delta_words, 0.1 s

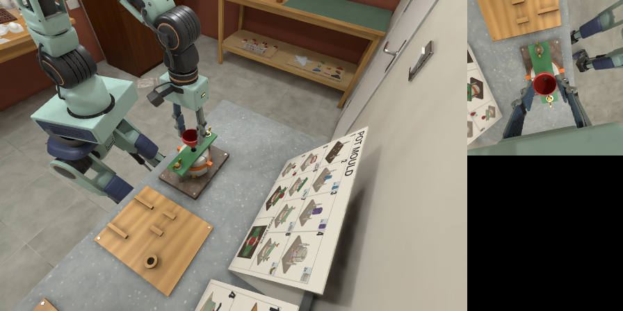R -96 462 433, -1 100 -1, -90 0 44, 52. Base. Camera 1482, 5 79 61, 100 -6 0

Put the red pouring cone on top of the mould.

R down 3 near 1 close 6 B500500500
